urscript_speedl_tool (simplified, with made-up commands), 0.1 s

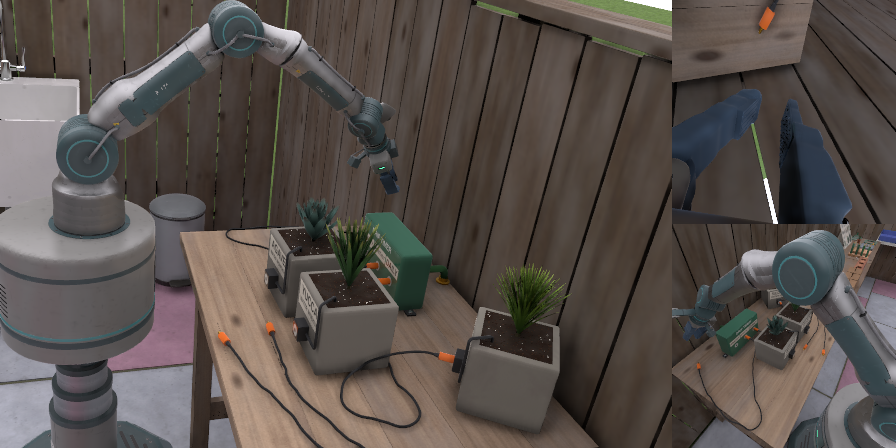R 227 631 1686, 41 78 47, -13 -46 88, 27. Base. Camera 1646, 5 42 91, 99 -12 0

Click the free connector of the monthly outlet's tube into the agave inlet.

speedl(in_tool([0.000, 0.003, 0.004, 0.00, 0.00, 0.00]), a=5)
rq_move(179)
set_base([-0.003, 0.143, 0.01])
